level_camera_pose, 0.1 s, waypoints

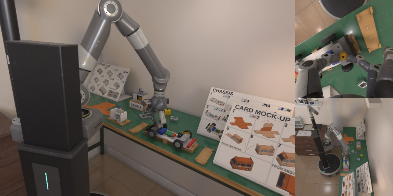R 83 476 930, 0 100 0, -40 0 91, 17, tips 0 -23 158, 30 116 163, 0 17 160, -30 116 164. Base. Camera 539, 2 33 95, 100 -7 0
R521619482500600500460500591017t500500500i500500500m500500500r500500500 B500500500

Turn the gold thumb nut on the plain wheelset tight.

R521619482500600500522500598002t500517491i500490507m500474484r500490507
